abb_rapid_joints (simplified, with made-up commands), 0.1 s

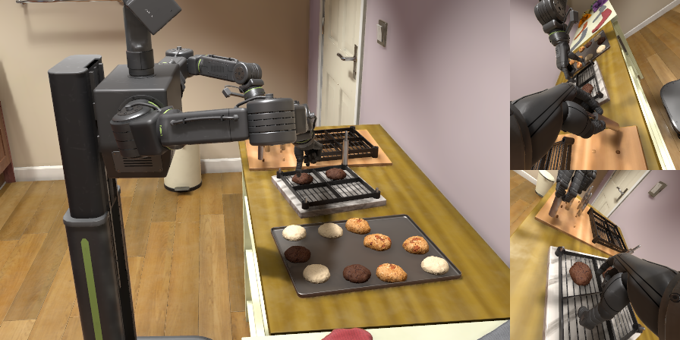R joints 102 24 -110 108 82 -37 23, 459 57 942, 1 0 -100, 40 92 1, 42, tips 13 2 100, 12 77 100, 5 37 62, -9 34 54, -18 34 48. L joints 116 94 -116 138 100 -56 -19, 345 246 967, 0 0 -100, -49 87 0, 10, tips 13 -28 104, 20 -50 105, 5 -52 105, -8 -34 52, -17 -33 47. Torso joints 690. Camera 319 -1362 1551, 0 92 -39, 100 -1 -1
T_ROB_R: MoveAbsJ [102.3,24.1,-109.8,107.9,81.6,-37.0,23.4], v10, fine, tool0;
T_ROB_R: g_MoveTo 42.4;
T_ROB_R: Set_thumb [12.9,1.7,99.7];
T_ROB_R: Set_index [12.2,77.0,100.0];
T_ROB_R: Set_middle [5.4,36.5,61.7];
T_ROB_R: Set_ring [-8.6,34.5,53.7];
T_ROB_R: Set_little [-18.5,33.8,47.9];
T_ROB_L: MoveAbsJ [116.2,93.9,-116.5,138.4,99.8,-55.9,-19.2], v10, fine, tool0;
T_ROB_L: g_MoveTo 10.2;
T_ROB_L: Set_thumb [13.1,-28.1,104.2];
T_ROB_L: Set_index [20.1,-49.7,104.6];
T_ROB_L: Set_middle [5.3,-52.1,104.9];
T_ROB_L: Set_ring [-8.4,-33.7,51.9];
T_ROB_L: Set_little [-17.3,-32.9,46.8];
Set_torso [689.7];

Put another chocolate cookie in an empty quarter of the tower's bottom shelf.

T_ROB_R: MoveAbsJ [104.1,36.9,-112.7,115.8,84.5,-36.1,15.5], v600, fine, tool0;
T_ROB_R: g_MoveTo 42.6;
T_ROB_R: Set_thumb [12.9,1.6,99.1];
T_ROB_R: Set_index [12.2,77.1,100.0];
T_ROB_R: Set_middle [5.4,36.6,61.9];
T_ROB_R: Set_ring [-8.7,34.4,53.9];
T_ROB_R: Set_little [-18.2,33.9,47.9];
T_ROB_L: MoveAbsJ [117.5,79.5,-117.1,137.7,94.6,-49.6,-2.4], v600, fine, tool0;
T_ROB_L: g_MoveTo 0.0;
T_ROB_L: Set_thumb [14.1,-41.1,100.2];
T_ROB_L: Set_index [19.1,-43.7,103.6];
T_ROB_L: Set_middle [4.4,-47.0,102.3];
T_ROB_L: Set_ring [-8.4,-33.7,50.4];
T_ROB_L: Set_little [-17.4,-32.9,45.3];
